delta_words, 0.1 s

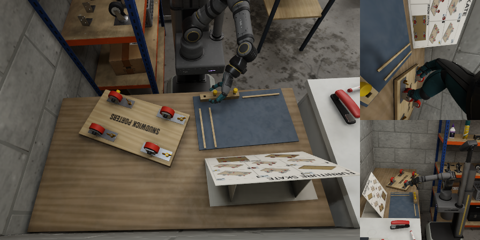R 96 755 486, -71 70 4, -4 1 -100, 44, tips 13 11 105, 20 68 105, 5 67 105. Base. Camera 890, -5 90 44, 100 5 0

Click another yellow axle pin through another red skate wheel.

R right 24 up 8 away 20 ccw 6 close 1t501500500i500500500m500500500 B500500500
